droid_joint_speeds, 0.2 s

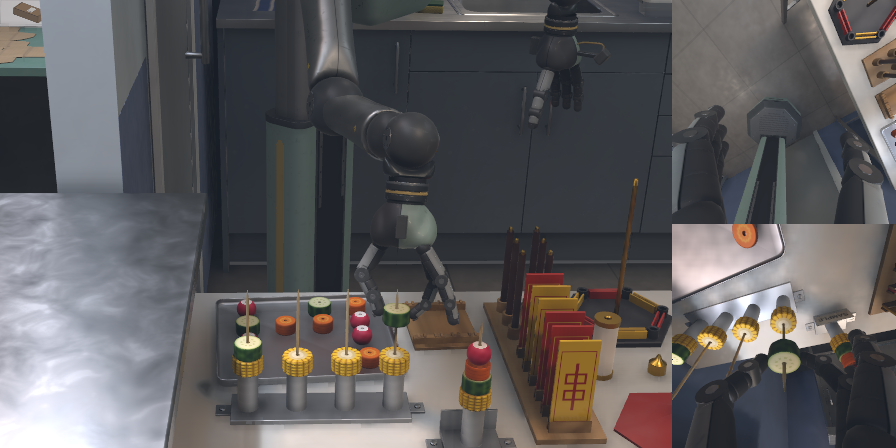R joints 29 30 28 65 2 -87 -66, 554 -714 169, 14 -31 -94, 89 45 -1, 33, tips 0 -26 144, 23 79 145, 0 24 146, -23 79 145. L joints 113 -1 -115 94 -63 21 -85, 481 -62 280, 0 0 -100, 0 -100 0, 126, tips 0 76 145, 23 -74 147, 0 -74 147, -23 -74 147. Torso joints 838. Base. Camera 1195 -1807 855, -52 75 -41, 82 57 2

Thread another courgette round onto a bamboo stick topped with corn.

[-0.29, -0.11, -0.06, 0.02, 0.08, 0.53, 0.12, 0.86, 0.000, 0.000, 0.000, 0.000, 0.000, 0.000, 0.000, 0.000, 0.000, 0.000, 0.000, 0.000, 0.00, 0.00, 0.00, -0.01, 0.00, 0.00, 0.00, 0.00, 0.000, 0.000, 0.000, 0.000, 0.000, 0.000, 0.000, 0.000, 0.000, 0.000, 0.000, 0.000, 0.000, 0.000, 0.000, 0.00]
